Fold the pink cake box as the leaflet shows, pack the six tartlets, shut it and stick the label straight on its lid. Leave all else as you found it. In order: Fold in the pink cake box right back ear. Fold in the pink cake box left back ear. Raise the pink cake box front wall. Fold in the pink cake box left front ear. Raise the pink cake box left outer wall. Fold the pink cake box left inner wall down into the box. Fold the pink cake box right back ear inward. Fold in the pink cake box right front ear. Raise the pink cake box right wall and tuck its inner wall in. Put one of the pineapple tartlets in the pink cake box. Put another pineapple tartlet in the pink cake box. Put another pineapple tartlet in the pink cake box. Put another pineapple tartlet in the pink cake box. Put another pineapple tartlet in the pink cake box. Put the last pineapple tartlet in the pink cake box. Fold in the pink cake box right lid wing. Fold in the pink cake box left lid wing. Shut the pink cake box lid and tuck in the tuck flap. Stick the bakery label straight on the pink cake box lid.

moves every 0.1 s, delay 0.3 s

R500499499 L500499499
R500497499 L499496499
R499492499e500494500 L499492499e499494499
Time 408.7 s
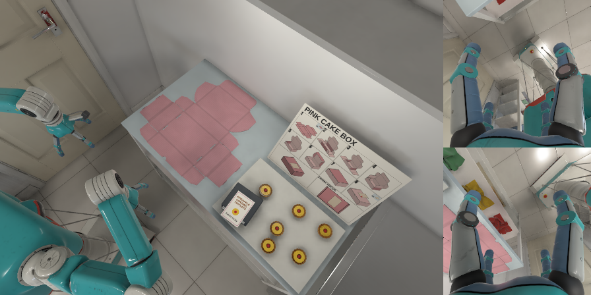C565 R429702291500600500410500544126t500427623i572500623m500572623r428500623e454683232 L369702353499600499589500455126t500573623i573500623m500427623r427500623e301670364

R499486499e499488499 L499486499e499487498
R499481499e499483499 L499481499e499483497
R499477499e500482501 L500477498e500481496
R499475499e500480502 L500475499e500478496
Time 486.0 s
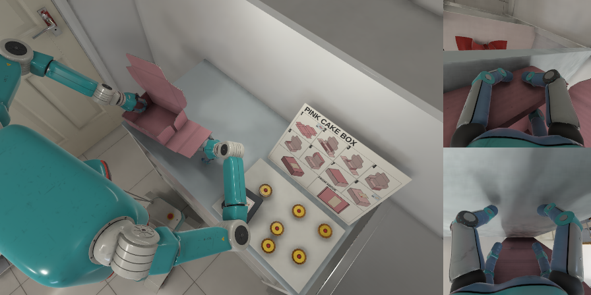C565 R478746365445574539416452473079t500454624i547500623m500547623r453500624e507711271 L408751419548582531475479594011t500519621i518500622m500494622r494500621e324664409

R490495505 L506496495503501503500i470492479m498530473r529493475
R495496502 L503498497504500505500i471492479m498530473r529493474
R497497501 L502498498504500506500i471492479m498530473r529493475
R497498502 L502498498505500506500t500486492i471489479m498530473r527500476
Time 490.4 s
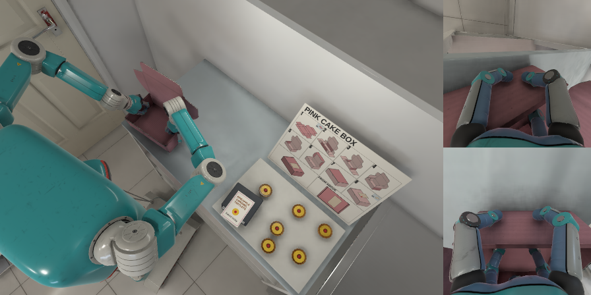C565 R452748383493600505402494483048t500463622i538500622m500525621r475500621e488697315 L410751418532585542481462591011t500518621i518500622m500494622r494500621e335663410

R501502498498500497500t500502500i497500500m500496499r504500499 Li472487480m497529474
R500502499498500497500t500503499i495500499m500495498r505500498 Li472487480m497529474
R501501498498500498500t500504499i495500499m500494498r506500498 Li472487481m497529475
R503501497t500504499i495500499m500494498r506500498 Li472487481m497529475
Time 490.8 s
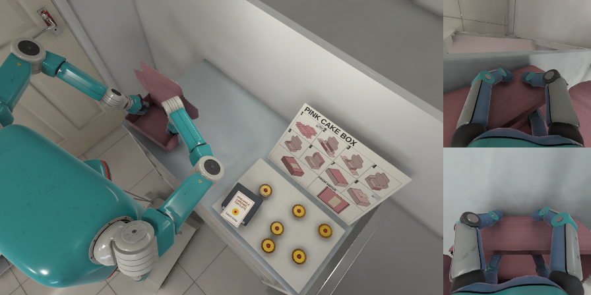C565 R453749382498600502401498483047t500463622i536500622m500524621r476500621e487696316 L410751418532585542481462591011t500518621i518500621m500494622r494500621e335663410

Ri495500499m500493498r507500498 Lt499489495i472488481m497529475
R504501497t500503499i495500499m500492497r509500497 Li472488480m497529474r530500471
R504501496t500503500i495500499m500491497r510500497 Li472488481m497529475
R505501496t500504499i495500499m500490496r510500496 Li472488481m497529475
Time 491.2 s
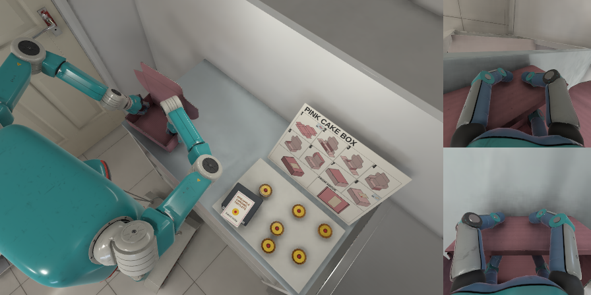C565 R453750382499600501401499483042t500467621i531500621m500523620r477500620e486696316 L410751418532585542481463591011t500518621i518500621m500494622r494500621e335663410

Ri494500498m500489495r511500495 Li472488481m497529475
Rt500503499i494500498m500488495r512500495 Li472488481m497529475
Rt500503499i493500497m500487494r513500494 Li472488481m497529474
Rt500504499i492500498m500486494r514500494 Li472488481m497529474r531499470
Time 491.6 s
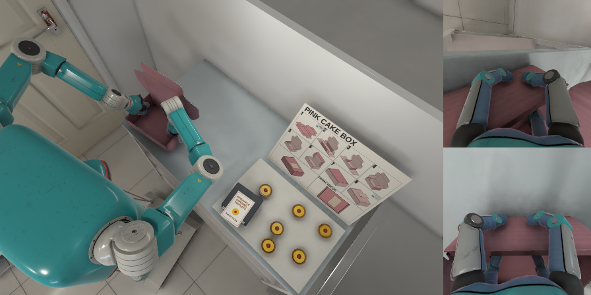C565 R454750382499600501401499483037t500471621i528500621m500522620r478500620e487696316 L410751417533585541481463591011t500518621i518500621m500494622r494500621e336663410

Rt500504499i491500497m500485493r516500493 Li472488481m497529475r531499470
Rt500505498i489500496m500484492r517500492 Lt499489495i472488482m497529475r531499470
Rt500505498i488500496m500483492r518500491 Lt499489495i472488482m497529475r531499470
Rt500506498i487500495m500482491r518500491 Lt499489495i472488482m497529475r531499470
Rt500507498i486500495m500481490r519500490 Li472488482m497529475r531499470
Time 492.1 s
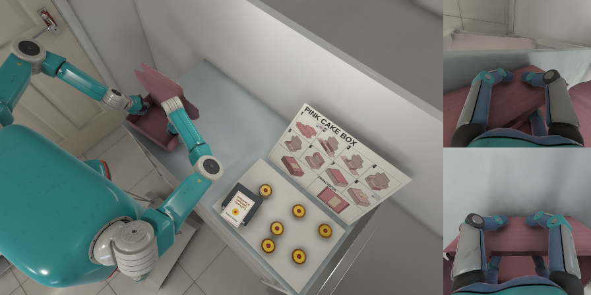C565 R454750382498600501401499483035t500473620i527500620m500521620r479500620e487696316 L410751417533585541481463591011t500518621i518500621m500494622r494500621e336663410

Rt500507497i486500494m500481490r519500490 Li473488482m497529475r531499470
Rt500507497i486500494m500482490r518500490 Li473488482m497529475r531499469
Ri486500494r517500490 Li473488482m497529475r531499469
Li473488482m497529475r531499469
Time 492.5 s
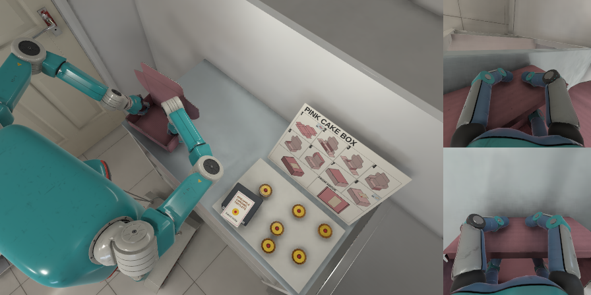C565 R454750381499600501401499483027t500476619i524500620m500516618r484500618e487696316 L410751418532585542481463591011t500518621i518500621m500494622r494500621e336663410

Rt500506498i486500494m500486492r514500492 Li473488482m497529475r531499469
Rt500512496i481500491m500481490r519500490 Li473488482m497529475r531499469
Li473488482m497529475r531499469
Rm500481489r519500489 Li473488482m497529475r531499468
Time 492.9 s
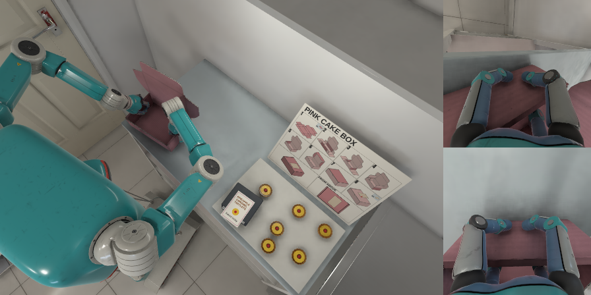C565 R454751381499600500401499483014t500481617i519500618m500509615r491500615e487696316 L410751418532585542480463591011t500518621i518500621m500494622r494500621e335663410

Rt500510495i481500489m500481487r519500488 Li473488482m497529475r531499468
Li473488482m497529475r531498468
R501498498501501499500r519500487 Li473488482m497529475r531498468
R502497499507501494500t500507497i486500492m500487492r513500492 Li473488482m497529475r531498468
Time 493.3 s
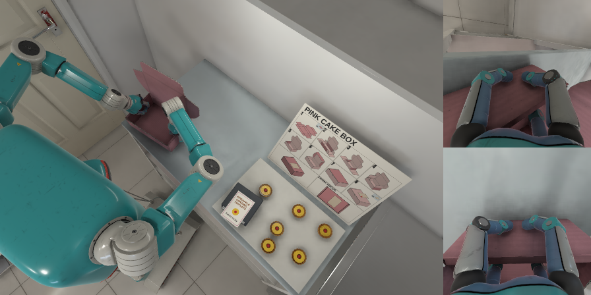C565 R454751381499600500401499483012t500483618i519500619m500508617r492500617e487696316 L410751418532585542480463591011t500518621i518500621m500494622r494500621e335663410

R502496501513501489500t500499501i496500499m500503501r498500501 Li473488482m497529475r531498468
R502495502517501488500t500493504i506500503m500516505r485500505 Lt499489495i473488483m497529476r531498468
R502495502518500487500t500492504i508500504m500519506r482500505 Lt499489495i473488483m497529476r531498468
R501494502517499485500t500492503i509500504m500519505r482500504 Li473488483m497529476r531498468
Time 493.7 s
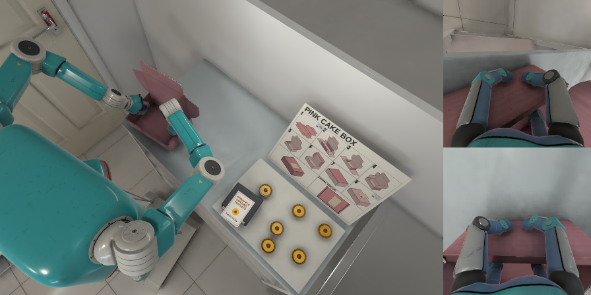C565 R455750382507599510402509484013t500482619i519500619m500508617r491500618e489697314 L410751418532585542480463591011t500519621i517500621m500494622r494500621e335663410

R499493502515499484500t500497501i504500502m500509502r490500502 Li473488483m497529476r531498468
R498493502513499483500m500502501r497500501 Li473488483m497529476r531498468
R499493502512498483500m500499500r501500500 Li473488483m497529476r532498468
R500494501511498484500 Li473488483m497528476r532498468
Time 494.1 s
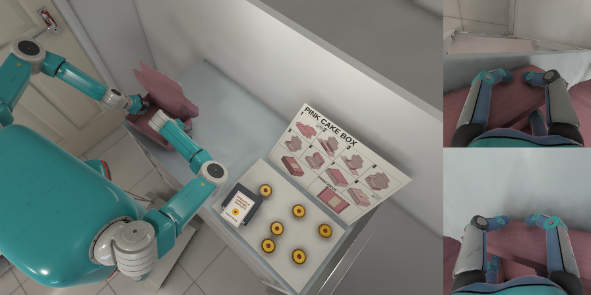C565 R456749383528590534406533488040t500474623i526500623m500527623r473500623e491698312 L410751418532585542480462591011t500519621i518500622m500494622r494500621e335663410

R500497500510499486500 Li473488483m497528476r532498468
R499501500507500492500 Lt499489494i473488483m497528476r532498467
R500504499502500497500 Lt499489494i473488483m497528476r532498467
R501507498 Li473488483m497528476r532498467
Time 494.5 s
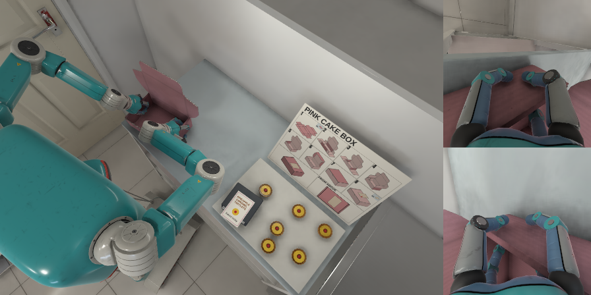C565 R457747385546573549417556494039t500474623i526500623m500526623r474500623e488698314 L410751418532585542481462591011t500519621i518500622m500494622r494500621e335663410

R501510498 Lt499489495i473488483m497528476r532498467
Lt499489495i474488483m497528476r532498467
R502508498 Lt499489495i474488483m497528476r532498467
Lt499489495i474488483m497528476r532498467
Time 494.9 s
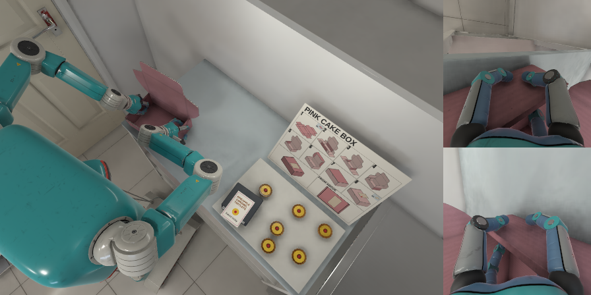C565 R457748385547572550418557494039t500474623i526500623m500526623r474500623e488699314 L409751418532585542481462591011t500519621i518500622m500494622r494500621e335663410

Lt499489495i474488483m497528476r532498467
Li474488483m497528476r532498466
Li474488483m497528476r532497466
R502504499t500496500i503500500m500503500r497500500 Li474488483m497528476r532497466
R501485499502499499500t500488500i512500500m500512500r488500500 Li474488483m497528476r532497466
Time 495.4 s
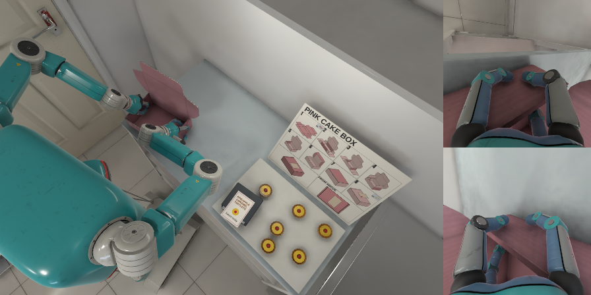C565 R457748385547574549418556493039t500474623i526500623m500526623r474500623e488699314 L410751418532585542481462591011t500519621i518500622m500494622r494500621e335663410

R499462499501498501500t500480500i520500500m500520500r480500500 Li474488483m497528476r532497466
R496451496498499506500t500481500i520500500m500519500r480500500 Lt499489495i474488484m497528477r532497466
R495456490494500511500 Lt499489495i474488484m497528477r532497466
R501468482492501515500 Lt499489495i474488484m497528477r532497466
R510478473490502516500 L501498498t499489495i474489484m497528477r532497466
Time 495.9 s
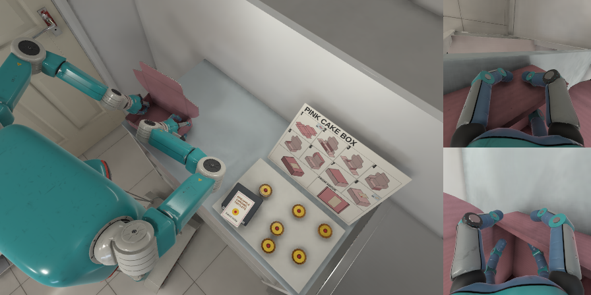C565 R456736384542577548415552491072t500457623i542500624m500542624r458500623e491693315 L410751418532585542481462591011t500519621i518500622m500494622r494500621e335663410

R520487464491502513500r499500500 L513498489500499500500t499489495i474489484m497528477r532497466
R527492458493502509500 L526498479500498500500t499489495i474489484m497528477r532497466
R534495454494502506500m500501500e535496459 L532498475500497500500t499489495i474489484m497528477r532497466e535509495
R537496452495501504500e539484454 L533497475500497500500t499489495i474489484m497528477r532497466e537507492
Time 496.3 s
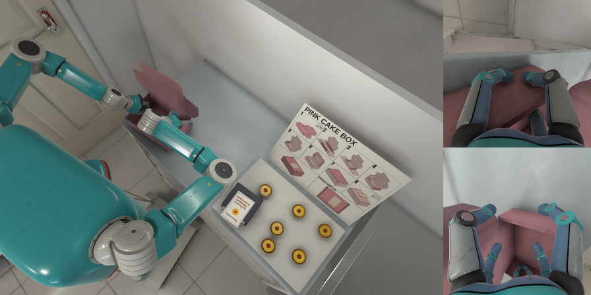C565 R459726372525590536406532487083t500451623i549500623m500548623r451500623e501691307 L412751416532585542480463591011t500519621i518500622m500494622r494500621e337664409

R538497450495501504500e536482448 L533497475500497500500t499489495i474489484m497528477r532497465e537508490
R538497449495502504500 L533498475500497499500t499489495i474489484m497528477r532497465e536509488
R538497450495502503500 L533498475500497499500t499489495i474489484m497528477r532497465e535509486
R538497450495501503500 L533497475500497499500t499489495i474489484m497528477r532497465e534509484
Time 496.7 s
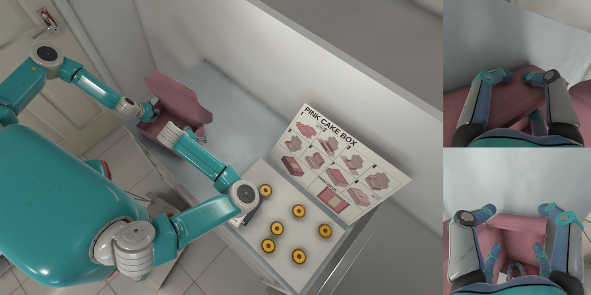C565 R475725351519594528404523487084t500451623i549500623m500548623r451500623e518687287 L427751406529585543476462590011t500519621i518500622m500494622r494500621e353668406

R538497450495501503500 L533498475500497499500t499489495i474489484m497528477r532497465e535509481
R539497450495502503500e507473432 L533498474500498500500t499489495i474489484m497528477r532497465
R539497450495502503500 L533498474500497500500t499489495i474489484m497528477r532497465
R539497449495501503500 L531497476500497499500t499489495i474489484m497528477r532497465
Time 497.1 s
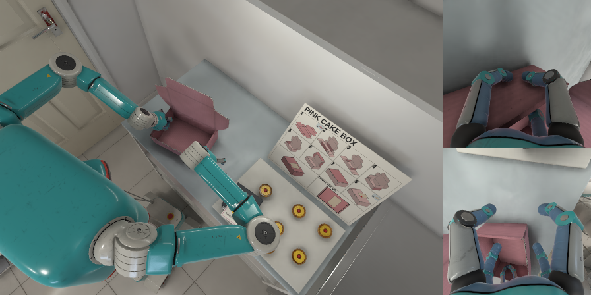C565 R492725329514597521402517488084t500451623i549500623m500548623r451500623e526678258 L442751395528585545471463588011t500519621i518500622m500494622r494500621e369672399

R538496450495501503500 L519497485t499489495i474489484m497528477r532497465
R538496450495501503500 L506498495t499489495i474489484m497528477r532497465
R538497450495501503500 Lt499489495i474489484m496528477r532497465
R539497449495501503500 Lt499489495i474489484m496528477r532497465
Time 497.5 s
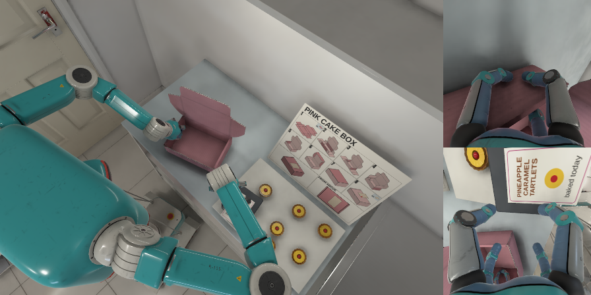C565 R510724307510599514401511489084t500451623i549500623m500548623r451500623e524659231 L454751385526585546468463587011t500519621i518500622m500494622r494500621e381675390

R539496449495501504500 Lt499489495i474489484m496528477r532497465
R538497450495501504500 Lt499489495i474489484m496528477r532497465
R535502453496501503500 Lt499489495i474489484m496528477r532497465
R531509458496501502500 Lt499489495i474489484m496528477r532497465
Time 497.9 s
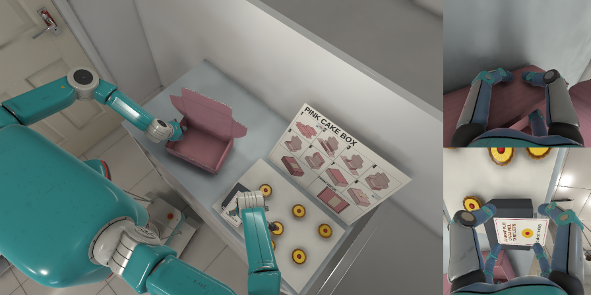C565 R527724285504600506401505491084t500451623i549500623m500548623r451500623e514633220 L454751386526585546468463587011t500519621i518500622m500494622r494500621e381675390

R523522468497501502500 Lt499489495i474489484m496528477r532497465
R514533478 Lt499489495i474489484m496528477r532497465
R507524489499500500500 L500498499t499489495i474489484m496528477r532497465
R502508496 Li474489484m496528477r532497465
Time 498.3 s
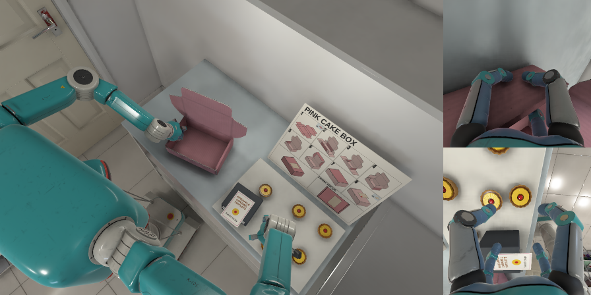C565 R540729268500600502400500493084t500451623i549500623m500548623r451500623e512629220 L454751386526585546468463587011t500519621i518500622m500494622r494500621e381675390

R499499500 Li474489484m496528477r532497465
Li474489484m496528477r532497465
Li474489484m496528477r532497465
Li474489484m496528477r532497465
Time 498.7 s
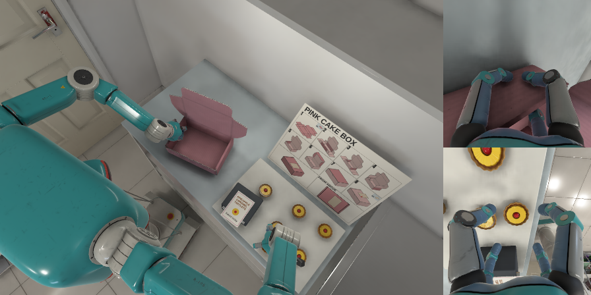C565 R542736265500600501400500493084t500451623i549500623m500548623r451500623e514634219 L454751386526585546468463587011t500519621i518500622m500494622r494500621e381675390

R500505500t500507500i493500500m500493500r508500500 L500498500500500500500t500494497i485493493m498517489r521498483
R502521499t500512500i489500500m500489500r512500500 Lt500499500i498499500m500502499r502500499
R503531498t500512500i488500500m500488500r512500500 L500497499t500501500i501500500m500499500r499500500
R501529498t500512500i488500500m500488500r512500500 L500497499t500503500i503500500m500498500r498500500
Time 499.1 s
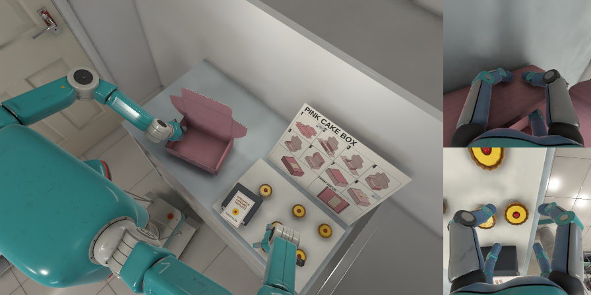C565 R542737265500600501400500493082t500452623i548500623m500548623r452500623e514635219 L454751386526585546468463587011t500519621i518500622m500494622r494500621e381675390

R500520499t500512500i488500500m500488500r512500500 Lt500504499i504500499m500497499r497500499
Rt500502499i496500499m500496499r503500499 Lt500504500i504500500m500497499r497500499
R500500499t500505499i492500498m500492498r508500498 L498488498t500503500i503500500m500497499
Rt500505498i492500497m500490497r509500497 L496467495500499501500
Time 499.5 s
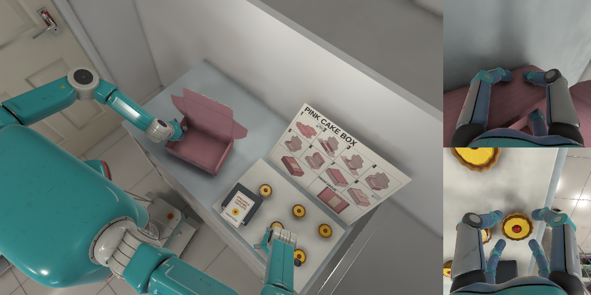C565 R543749265500600501400500493053t500468623i534500624m500534624r467500623e517646219 L455751386526585546468463587018t500522621i521500622m500491623r491500622e381675390

Rt500506499 L492452493498498501500t500500501i499500500m500499500
R499498499 L488450492496498502500m500491501r490500501e492467512
L486451496493498503500t500498501i499500501m500489501r489500502
Rr509500498 L485450502489498504500i501500501r490500502
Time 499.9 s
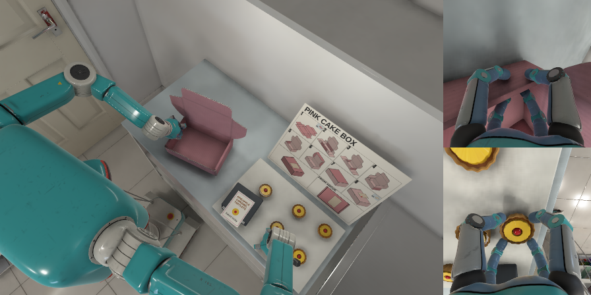C565 R544750265500600501400500493050t500469623i532500623m500532623r468500623e517646219 L453739384525586545467464587023t500525621i523500622m500488622r489500621e380668393

L485451509486499504500t500499501m500494501r494500501
L488452515484501504500t500500501r496500501
R500496500 L492456517485505504500m500498500
R500491500 L495465516489511503500m500499500
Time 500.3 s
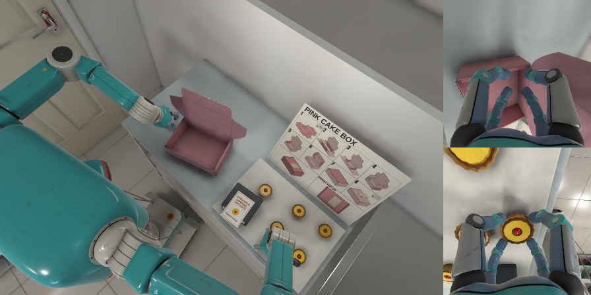C565 R543749265500600501400500493049t500469623i532500623m500532623r468500623e517646219 L446718384520593531467476591031t500523623i523500623m500478623r479500623e372656399

R500480500 L498475515493517503500
R500466500 L501484512497523503500
R497457503 L504491510500528503500
R492458510500499500500 L505495509501531503500
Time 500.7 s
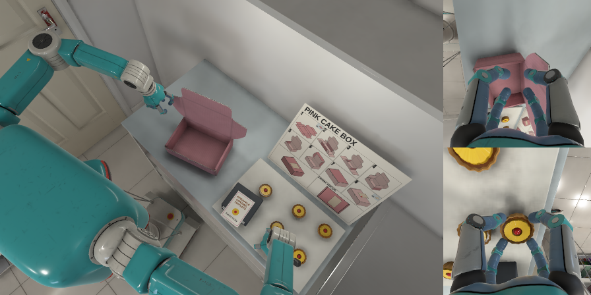C565 R543746265500600501400500493049t500469623i532500623m500532623r468500623e517642219 L444703391518598511483492598033t500523623i523500623m500477623r476500623e364650403

R484467520 L505496509502531502500
R475481531500498501500 L505496509503531502500
R469492539500497500500 L506496509503532502500
R466499543500497500500 L506496508502531502500
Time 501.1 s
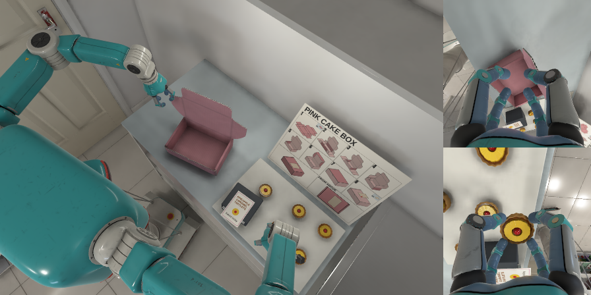C565 R540729269500600501400500492049t500469623i532500623m500532623r468500623e512630220 L446701395517598503527492596033t500523623i523500623m500477623r476500623e365650403

R464501546 L506496508502531502500
R463500546501498500500e520550518 L506496508502531502500
R463500546501497500500e519551528 L505496509502532502500
R463501546500497501500e517552537 L505496509503532502500
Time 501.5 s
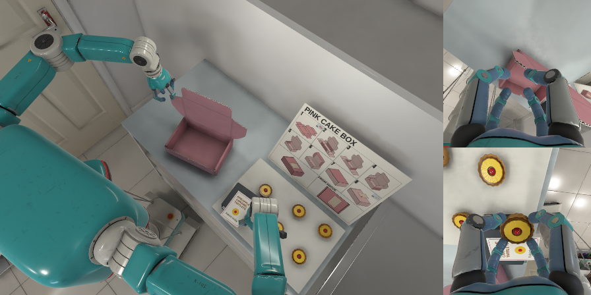C565 R525728288500600500401500488049t500469623i532500623m500532623r468500623e519645222 L448700399514599498569492572033t500523623i523500623m500477623r476500623e368650401

R463501545500497501500e513547544 L504496507502525501500
R462501545501497500500 L502497503501513501500
R462500546501497500500i493499499m499492498
R462500546500497500500
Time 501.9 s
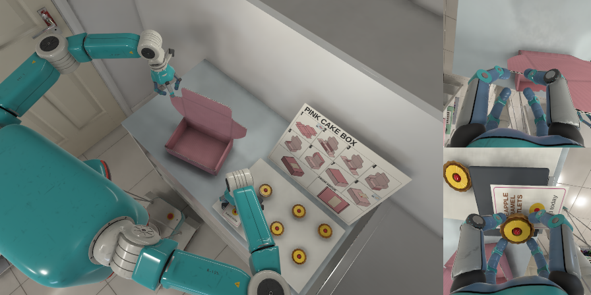C565 R508729308499600500402499483049t500469623i532500623m500532623r468500623e526667238 L450699403510599495593493535033t500523623i523500623m500477623r476500623e373650398

R462500545500497500500t500505498i493499499m499492498r509499498
R462501545501497500500i493499498m499492498r509499498
R462501545501497500500i493499498m499492498r508499498
R462500545500497501500i493499498m499492498r508499498
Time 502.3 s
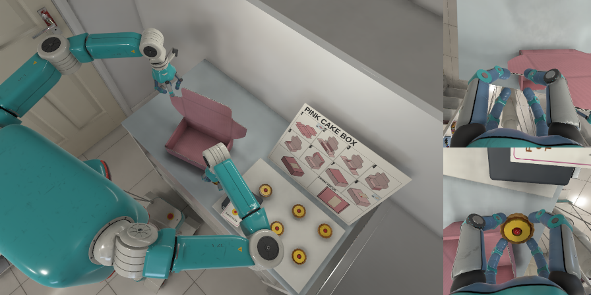C565 R492730328500600500403500478049t500469623i532500623m500532623r468500623e525681264 L451699403509599495594493532033t500523623i523500623m500477623r476500623e374650398

R462500545500497501500i494499498m499492498r509499498
R463500545500497500500t500503500i495500499m500495499r505500499
R463500544500497500500t500498502i501500502m500502502r498500502
R475500527501498500500i501500501m500501501r499500501
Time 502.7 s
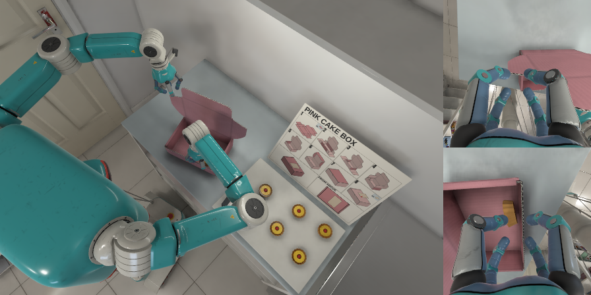C565 R475731348499600500404499473038t500474621i526500621m500525621r475500621e516687289 L450699403509599495594493532033t500523623i523500623m500477623r476500623e374650398

R491499509t500502500i495500499m500495499r505500499
Rt500501500i499500500m500499500r501500500
Rt500505499i494500499m500494499r505500499 L500499498
Rt500499501i504500502m500504502r495500502
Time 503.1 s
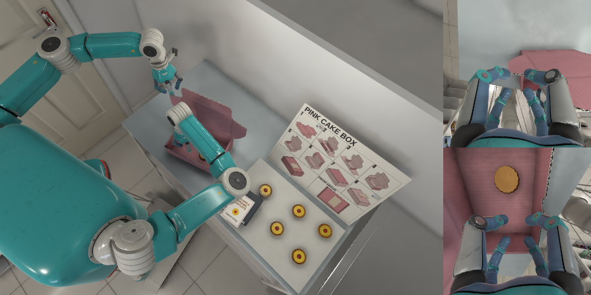C565 R465731361500600500405500470038t500473623i525500622m500524622r476500622e508687303 L450699403509599495594493532033t500523623i523500623m500477623r476500623e374650398

R502499499t500493501i509500502m500510502r490500502 L499498500
R512500497t500484501i518500501m500519501r482500501
R523502494500499500500t500484500i517500500m500518500r483500500
R527503494
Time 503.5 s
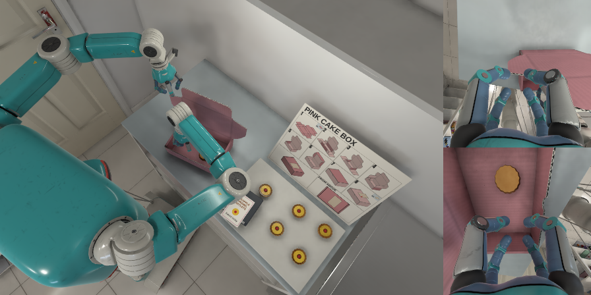C565 R465731361500600500404500470038t500473623i525500623m500525623r475500623e508687302 L450699403509599495594493532033t500523623i523500623m500477623r476500623e374650398

R526504494i507500500r493500500
R523506495500499499500
R518510495
R510516497
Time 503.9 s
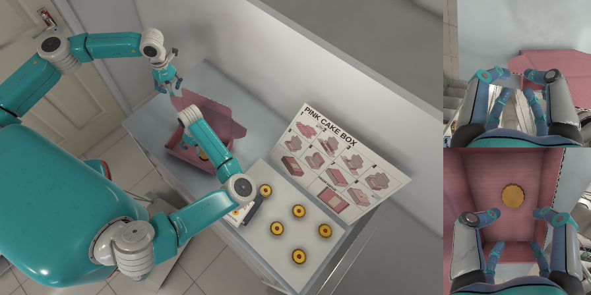C565 R476733359499600500405499470070t500458623i541500623m500542623r459500623e513687296 L451699403509599495594493532033t500523623i523500623m500477623r476500623e374650398

R505519498
R501512499
hold
R499499499
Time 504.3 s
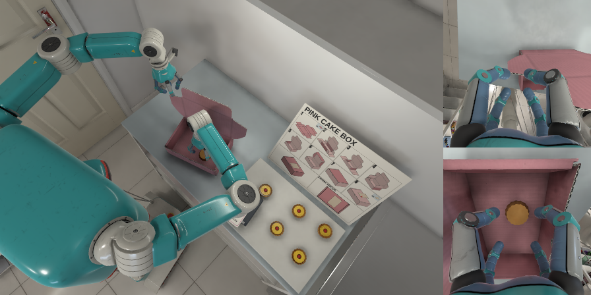C565 R482740358500600500405500469072t500458623i543500623m500543623r458500623e514689292 L451699403509599495594493532033t500523623i523500623m500477623r476500623e374650398

hold
hold
R500500499
R500508499
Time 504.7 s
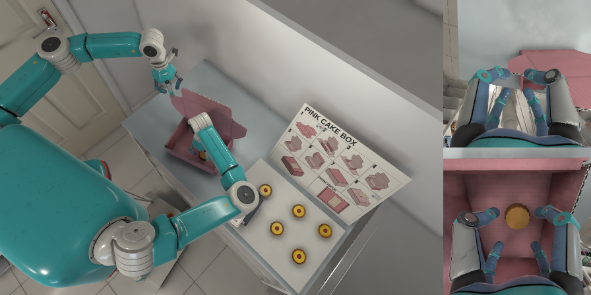C565 R482741358500600500405500469072t500458623i543500623m500543623r457500623e514689292 L450699403509599495594493532033t500523623i523500623m500477623r476500623e374650398

R500517499
R500521499
R499520499
R499515499500500500500
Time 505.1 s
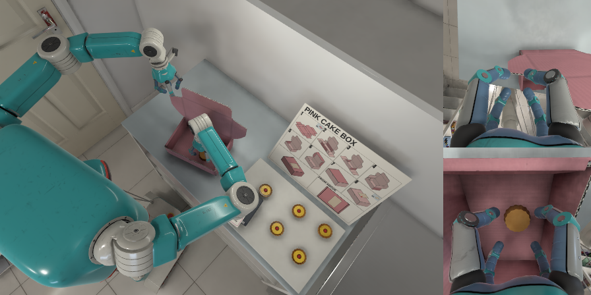C565 R482745358500600500405500469072t500458623i543500623m500543623r457500623e513691292 L450699403509599495594493532033t500523623i523500623m500477623r476500623e374650398

R499510499
R500505499
hold
hold
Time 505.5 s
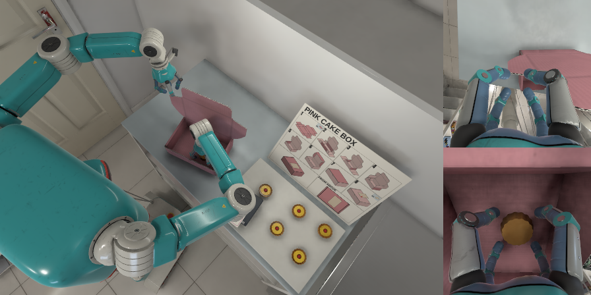C565 R482753358500600500405500469072t500458623i543500623m500543623r457500623e511694291 L450699403509599495594493532033t500523623i523500623m500477623r476500623e374650398

hold
Rt500508500i492500500m500492500r508500500
Rt500512500i488500500m500488500r512500500
Rt500512500i488500500m500488500r512500500
Rm500492500r508500500
Rt500503499i494500498m500495499r506500499
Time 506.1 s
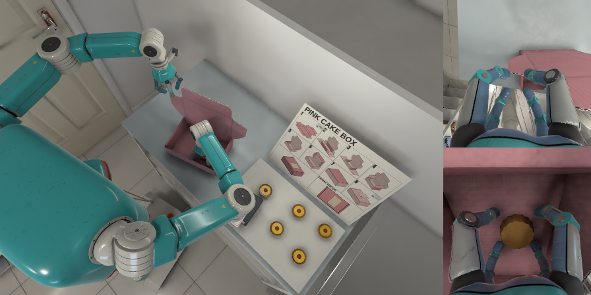C565 R482753358500600500405500469065t500461623i540500623m500540623r460500623e511695291 L450699403509599495594493532033t500523623i523500623m500477623r476500623e374650398

R499499500t500505498i491500497m500491497r510500497
Rt500507497i489500496m500489496r511500496
Rt500506498i490500497m500490497
hold
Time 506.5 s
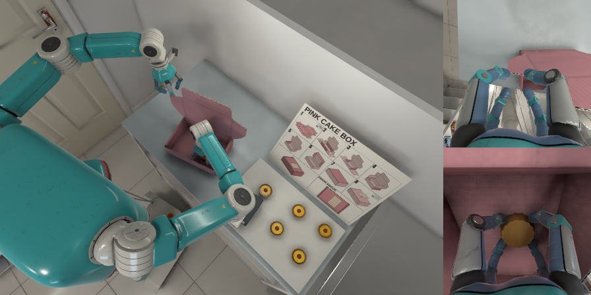C565 R482753358500600500405500469049t500469623i531500623m500532623r468500623e511695291 L450699403509599495594493532033t500523623i523500623m500477623r476500623e374650398

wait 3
R500498499
hold
hold
R499498499
R499496499
R500493499
R500488500
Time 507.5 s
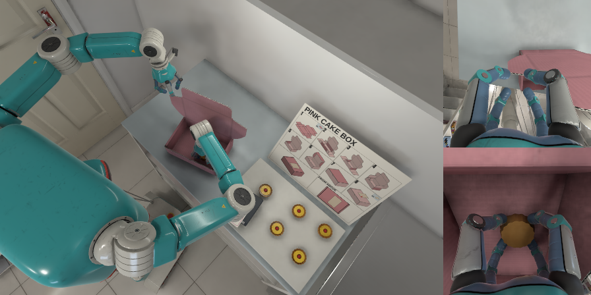C565 R482753358500600500405500469047t500470622i530500622m500531622r470500622e511694291 L450699403509599495594493532033t500523623i523500623m500477623r476500623e374650398

R500482500
R500476500
R499472500
R499477499
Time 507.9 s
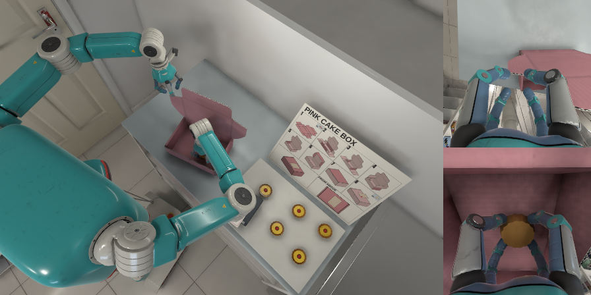C565 R482749358500600500405500469047t500470622i530500622m500531622r470500622e512693292 L450699403509599495594493532033t500523623i523500623m500477623r476500623e374650398

R499488499
hold
hold
hold
